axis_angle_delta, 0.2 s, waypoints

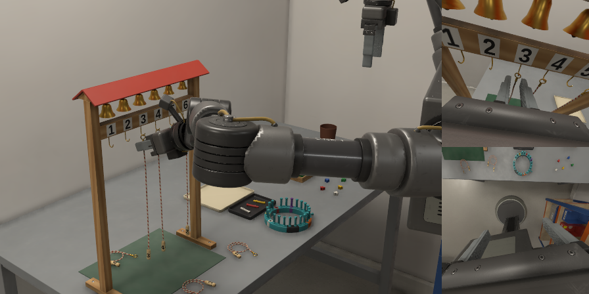R 283 -143 538, 0 0 -100, 0 -100 0, 110. L 734 152 347, 89 -23 -38, -25 -97 0, 20. Base. Camera 49 1229 835, 39 -85 -36, -91 -42 0

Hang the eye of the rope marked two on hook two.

right position: 0.0 0.0 0.0
left position: -0.2 0.0 0.0
base: 0.0 0.0 0.0
